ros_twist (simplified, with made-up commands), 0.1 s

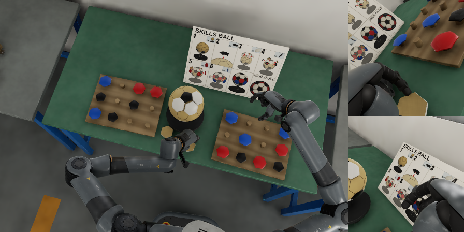R 614 -199 1051, -15 39 -91, 93 37 0, 40, tips 17 7 124, 27 85 125, 6 44 75, -13 40 67. L 493 52 823, 0 1 -100, -80 60 0, 31, tips 16 -14 123, 26 -78 125, 6 -45 63, -13 -42 57. Base. Camera 103 66 2334, 32 4 -95, 13 -99 0

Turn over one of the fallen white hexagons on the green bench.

right_twist: {linear: {x: 0.000, y: 0.000, z: 0.000}, angular: {x: 0.00, y: 0.00, z: 0.00}}
right_gripper: {position: 0.040}
right_thumb: {thumb_x: 0.000, thumb_y: 0.000, thumb_z: 0.000}
right_index: {index_x: 0.000, index_y: 0.000, index_z: 0.000}
right_middle: {middle_x: 0.000, middle_y: 0.000, middle_z: 0.000}
right_ring: {ring_x: 0.000, ring_y: 0.000, ring_z: 0.000}
left_twist: {linear: {x: 0.052, y: -0.113, z: -0.014}, angular: {x: 0.00, y: 0.00, z: 0.00}}
left_gripper: {position: 0.015}
left_thumb: {thumb_x: 0.000, thumb_y: 0.000, thumb_z: 0.000}
left_index: {index_x: 0.000, index_y: 0.000, index_z: 0.000}
left_middle: {middle_x: 0.000, middle_y: 0.000, middle_z: 0.000}
left_ring: {ring_x: 0.000, ring_y: 0.000, ring_z: 0.000}
cmd_vel: {linear: {x: 0.000, y: 0.000}, angular: {z: 0.00}}
